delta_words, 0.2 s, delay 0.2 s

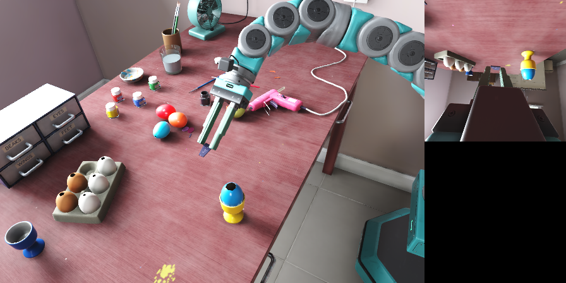R -48 458 493, -48 61 -62, 79 0 -61, 22. Camera 1301, -6 68 73, 100 9 0

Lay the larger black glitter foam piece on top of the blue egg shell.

R right 34 up 23 near 76 tipaway 0 close 1
